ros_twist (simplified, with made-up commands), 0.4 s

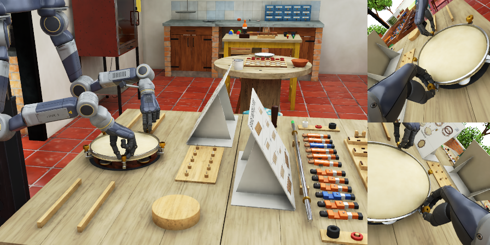R 486 -149 69, 0 0 -100, 78 62 0, 13, tips 14 33 124, 24 60 125, 6 61 126, -10 42 56, -22 41 51. L 489 139 69, 0 0 -100, -39 92 0, 13, tips 15 -32 124, 24 -60 125, 6 -60 125, -10 -42 56, -22 -42 51. Base. Camera 963 -1412 654, -19 93 -33, 98 20 -1

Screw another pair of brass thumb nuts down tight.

right_twist: {linear: {x: 0.001, y: 0.003, z: 0.001}, angular: {x: -0.02, y: 0.01, z: -1.90}}
right_gripper: {position: 0.000}
right_thumb: {thumb_x: 0.000, thumb_y: 0.000, thumb_z: 0.000}
right_index: {index_x: 0.000, index_y: 0.000, index_z: 0.000}
right_middle: {middle_x: 0.000, middle_y: 0.000, middle_z: 0.000}
right_ring: {ring_x: 0.001, ring_y: 0.006, ring_z: -0.003}
right_little: {little_x: 0.000, little_y: 0.000, little_z: 0.000}
left_twist: {linear: {x: 0.003, y: 0.002, z: -0.001}, angular: {x: 0.01, y: 0.00, z: -1.79}}
left_gripper: {position: 0.000}
left_thumb: {thumb_x: -0.005, thumb_y: 0.009, thumb_z: 0.005}
left_index: {index_x: 0.000, index_y: -0.004, index_z: 0.003}
left_middle: {middle_x: 0.000, middle_y: -0.004, middle_z: 0.003}
left_ring: {ring_x: 0.000, ring_y: 0.000, ring_z: 0.000}
left_little: {little_x: 0.000, little_y: 0.000, little_z: 0.000}
cmd_vel: {linear: {x: 0.000, y: 0.000}, angular: {z: 0.000}}
